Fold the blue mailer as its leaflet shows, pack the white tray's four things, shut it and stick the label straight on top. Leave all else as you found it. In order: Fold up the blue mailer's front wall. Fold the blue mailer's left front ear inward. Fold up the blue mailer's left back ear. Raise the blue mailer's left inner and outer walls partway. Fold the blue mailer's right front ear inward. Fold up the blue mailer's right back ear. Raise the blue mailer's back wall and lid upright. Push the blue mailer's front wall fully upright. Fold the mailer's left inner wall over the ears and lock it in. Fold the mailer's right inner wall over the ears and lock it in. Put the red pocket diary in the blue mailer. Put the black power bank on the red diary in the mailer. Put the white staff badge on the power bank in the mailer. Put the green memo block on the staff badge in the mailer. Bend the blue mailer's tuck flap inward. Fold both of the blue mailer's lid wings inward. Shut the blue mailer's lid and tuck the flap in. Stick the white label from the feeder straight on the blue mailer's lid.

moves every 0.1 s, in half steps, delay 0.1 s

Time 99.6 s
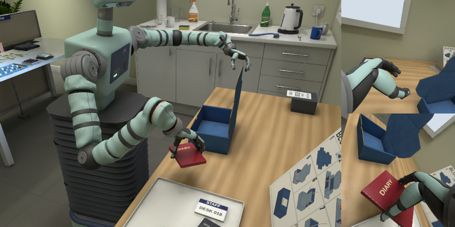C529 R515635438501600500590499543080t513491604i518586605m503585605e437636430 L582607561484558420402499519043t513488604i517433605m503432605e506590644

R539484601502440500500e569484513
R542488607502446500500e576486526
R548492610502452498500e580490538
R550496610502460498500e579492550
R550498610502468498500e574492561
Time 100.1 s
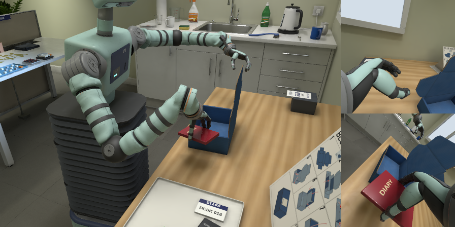C529 R526634464501600501563499578080t513491604i518586605m503585605e453633435 L582607561484558420402499519043t513488604i517433605m503432605e506590644

R548498610500472498500e569490567
R548498608500474498500e567486573
R550502608502474500500e565484577
R549506604502476498500
R538526581500482498500e534486551
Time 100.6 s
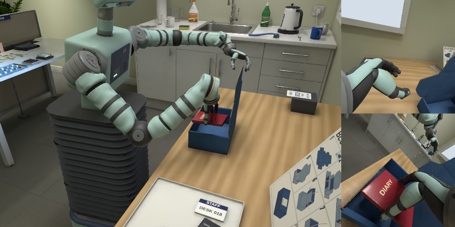C529 R542635496500600501539499592080t513491604i518586605m503585605e475628457 L582607561484558420402499519043t513488604i517433605m503432605e506590644

R524548554500488498500e514492523
R512564527502494498500e498504506
R504570506502498498500e486516505
R500572498e484516499
R500568500e486512497
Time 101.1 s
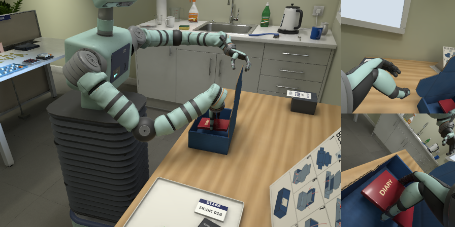C529 R546651503500600502533498594080t513491604i518586605m503585605e475629460 L582607561484558420402499519043t513488604i517433605m503432605e506589644

R500552498
R498532498
R496514500
hold
hold
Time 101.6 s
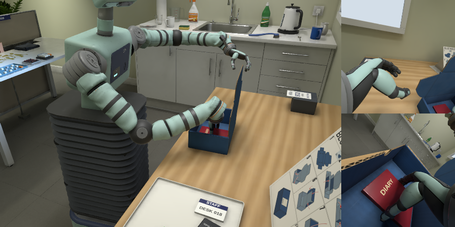C529 R546661503501600502533498594080t513490604i517587605m503585605e472632460 L582607561484558420402499519043t513488604i517433605m503432605e506590644

hold
Rt499508502i500497501m500495500
R498498498t499500500i500501500m500500501
R498496498t500499500m500501500
R498488498t500499499i500501500m500502500
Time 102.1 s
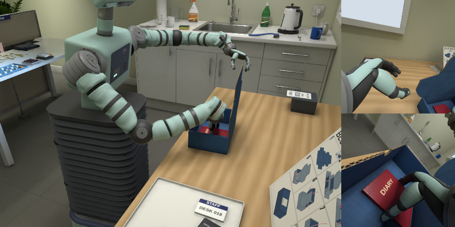C529 R546661503501600502533498594080t512489603i518588605m503586605e472632460 L582607561484558420402499519043t513488604i517433605m503432605e506590644

R498450498t500498499i500502499m500502500
R496410500t500497499i500503499m500503500
R494394496t500493496i500507496m500510496
R491398485500506500500t500496497i500506496
R476424448500520500500t500497498i500504497e491486453
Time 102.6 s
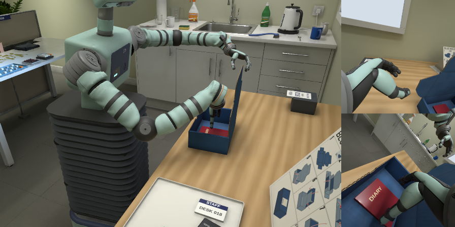C529 R546640502501600501535498594080t512482600i517592603m503595602e477624454 L582607561484558420402499519043t513488604i517433605m503432605e506590644

R456456413500534500500i500504497e457510433
R446478392502544500500i500505497e433518423
R444490386502546502500e423516424
R444496384500546502500t500500499e419512432
R444498384500548502500e416510440
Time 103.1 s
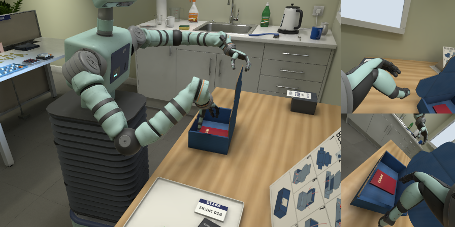C529 R534634477502600502565498576080t513482600i517594602m503597601e464627438 L582607561484558420402499519043t513488604i517433605m503432605e506590644

R452500384500548502500e420506448
R462504383500548502500e427502459
R472506382500550500500e438500469
R482508380498550500500e449500480
R488512381498550502500e463500487
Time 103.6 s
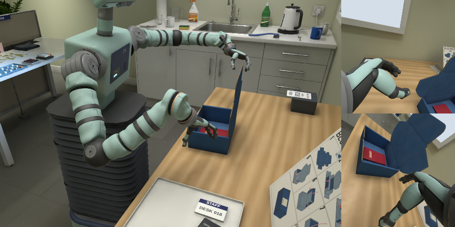C529 R524635445502600501592497539080t513483599i517594602m503597601e442629424 L582607561484558420402499519043t513488604i517433605m503432605e506590644

R490512381498552502500e471500490
R492512381498552500500e478500492
R492512381498550500500e486498495
R492512381498550500500e492496495
R492512381498552500500e500494494
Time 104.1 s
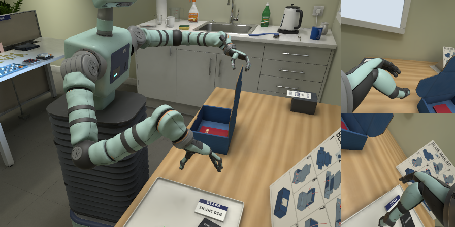C529 R522638413502600501600498492080t513483599i517594602m503597601e434628421 L582607561484558420402499519043t513488604i517433605m503432605e506590644

R492512381498552500500e506490494
R490512383498550502500e515488493
R490512383498550502500
R492512389498548500500
R493506431496530500500
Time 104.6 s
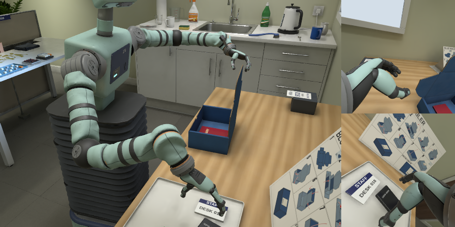C529 R521641381501600500585499447080t513483599i517594602m503597601e436625419 L582607561484558420402499519043t513488604i517433605m503432605e506590644

R496502478
hold
hold
R502516496500502500500t500502502i500494503m500497502
R507536490500504500500t500508504i500490503m500492504
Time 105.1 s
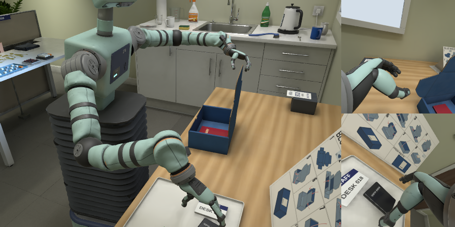C529 R521644375501600499580498440080t512483600i517593603m503596602e438624418 L582607561484558420402499519043t513488604i517433605m503432605e506590644

R507542488500504500500t500511505m500488504
R507542490t500510503i501495500m500489502
R502540494498502500500t500504501i501499499m500496500
R500538496t500501500m500497500
R500540500t500499500
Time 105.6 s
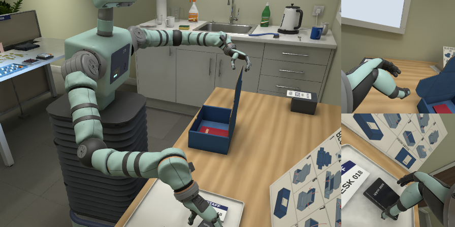C529 R522655372501600499578498438077t512494604i518582605m503585605e439625420 L582607561484558420402499519043t513488604i517433605m503432605e506590644

R498538502t500503500
R498520500
R498504500
hold
Rt500502501
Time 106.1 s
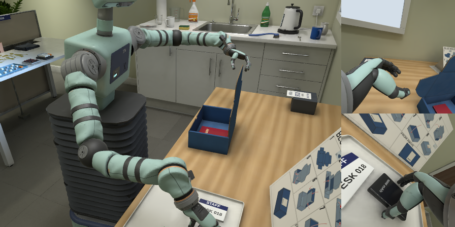C529 R523661372501600498578498438075t512495604i518582605m503583605e439627422 L582607561484558420402499519043t513488604i517433605m503432605e506590644

Rt500506501i500496500m500496500
R498498502t500508500i500494500m500494500
R498496502t500507500i500494500
R498496500t501507500i500494500m500494500
Rt500507500i500494500m500495500
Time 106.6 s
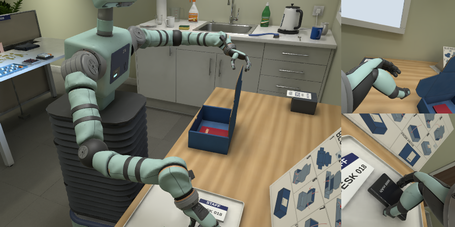C529 R523661372501600498578498438063t512500604i518575605m503577605e439627422 L582607561484558420402499519043t513488604i517433605m503432605e506590644

Rt500507500i500494500m500495500
Rt500507500i500494500m500495500
Rt500502500i500499500m500495500
Rt500503500i500499500m500500501
Rt500508501i500496500m500499500
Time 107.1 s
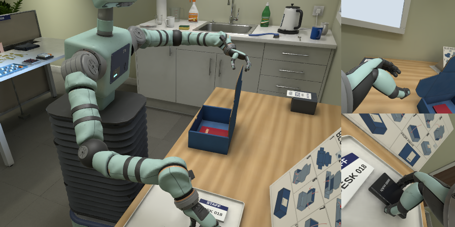C529 R523661372501600498578498438055t512503604i518571605m503572605e439627422 L582607561484558420402499519043t513488604i517433605m503432605e506590644

Rt501513500i500493500m500498500
Rt501516500i499491500m500496500
hold
Ri499491499m500495499
Ri500490499
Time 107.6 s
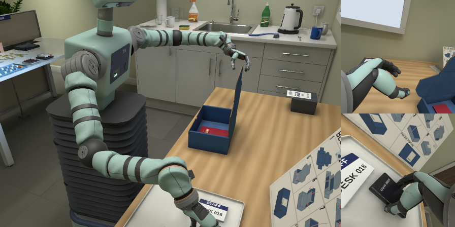C529 R523661372501600498578498438053t513505604i517571605m503572606e439627422 L582607561484558420402499519043t513488604i517433605m503432605e506590644

R498494502
R498470504
R495442512500498498500
R491418539500496498500
R487406569500492500500
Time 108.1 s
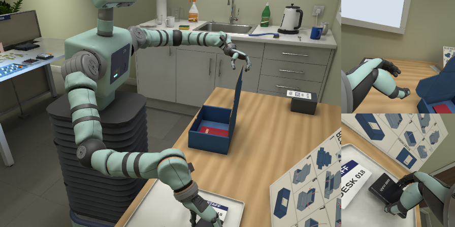C529 R522650376502600498579498439053t513505605i518570605m503572605e437626420 L582607561484558420402499519043t513488604i517433605m503432605e506590644

R489418595500490500500
R496442616502490500500
R499466628502488502500
R502478635502488502500
R502484637502488500500e522528536
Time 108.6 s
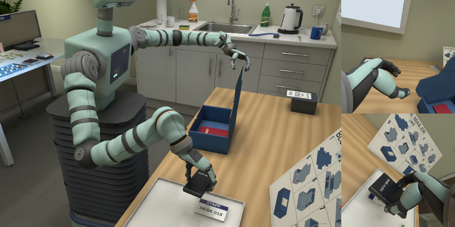C529 R521637403501600498584498446053t513505605i518570605m503572605e436629423 L582607561484558420402499519043t513488604i517433605m503432605e506590644

R502486637502488500500
R502486637502490500500
R504486637502490500500
R508488635502488500500
R515490631502488500500
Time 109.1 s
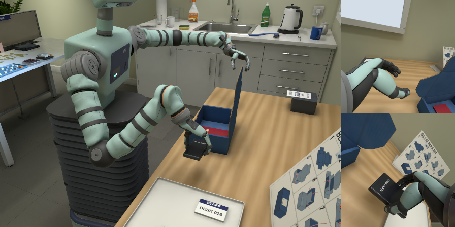C529 R522634440502600498589497455053t513505605i518570605m503572605e443636433 L582607561484558420402499519043t513488604i517433605m503432605e506590644

R525492628502490500500
R535494623502492500500
R544496617502494500500
R550500614500494500500t500515499m501496500
R552500612500494500500
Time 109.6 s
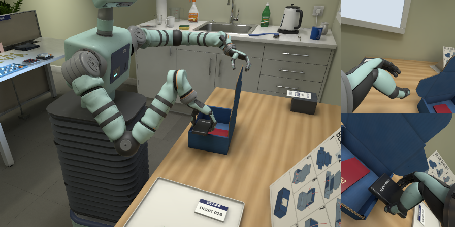C529 R532634475501600499592498462053t513505605i518570605m503572605e460638451 L582607561484558420402499519043t513488604i517433605m503432605e506590644

R550502612502494498500e561466542
R547512604502494498500e557458522
R542524587502494498500e547458511
R528548552e522476498
R513568519e497496484
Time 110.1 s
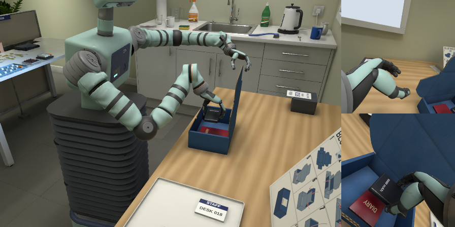C529 R546641503501600498594498466053t512505604i518570605m504572605e476629462 L582607561484558420402499519043t513488604i517433605m503432605e506590644

R504576500e487506479
R500572496
R498558494
R498538496
R498518498
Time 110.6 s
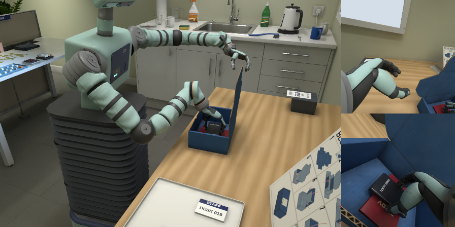C529 R547658504502600499594498467053t512505604i518570605m504572605e473631459 L582607561484558420402499519043t513488604i517433605m503432605e506590644

hold
hold
hold
Rt502511500i500493500m499497500
R496504498t501504500i500498500m500499500
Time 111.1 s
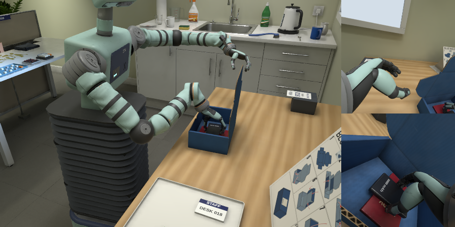C529 R547658504502600500594498467053t511505604i518570605m504572605e473631459 L582607561484558420402499519043t513488604i517433605m503432605e506590644

R496502498t500499500i500501500m500501500
R498492496i500501500m500501500
R498452496t500498500i500502500m500502500
R496408496t500498500i500502500m500503500e521482510
R487392483500506500500t500495500i500507500m500506500e521482514
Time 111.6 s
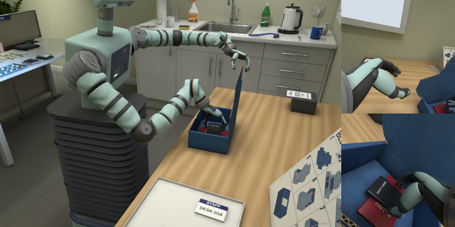C529 R547651503502600499594498467058t511503604i518573605m504574605e473631460 L582607561484558420402499519043t513488604i517433605m503432605e506590644

R479400462500514500500t501492500i500510500m500509500e514488507
R463438427498526500500t501494500m500507500e488510495
R447474394498538502500e460536493
R441490377500544502500t501500500e448544494
R443494378498544500500e446550520
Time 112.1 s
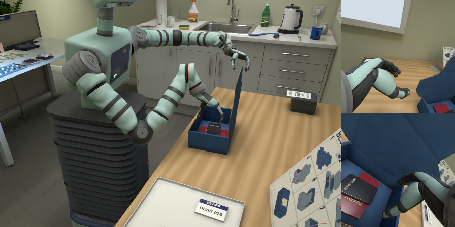C529 R538634485502600500584498446075t512495604i518583605m504583605e471633460 L582607561484558420402499519043t513488604i517433605m503432605e506590644

R447496376498546500500e453546545
R457500373498548502500e470530532
R483502370498546504500e495500484
R513504369498546502500
R532506368498550500500
